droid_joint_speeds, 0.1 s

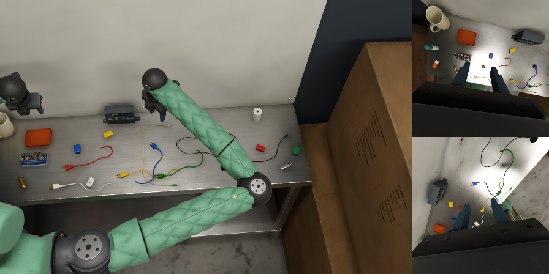R joints 84 72 -68 117 -84 102 -90, 650 -418 294, 3 4 -100, -69 -72 -4, 46. L joints 103 35 -83 122 90 -98 88, 641 37 349, 27 4 -96, 4 -100 -3, 46. Torso joints 732. Camera -291 -546 1624, 53 -4 -85, -4 -100 2

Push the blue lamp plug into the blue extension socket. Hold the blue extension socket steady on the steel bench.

[-0.19, -0.03, -0.14, -0.14, -0.17, -0.24, 1.27, 0.58, -0.17, -0.14, -0.35, 0.23, -0.82, 0.16, 0.46, 0.58, 0.005]
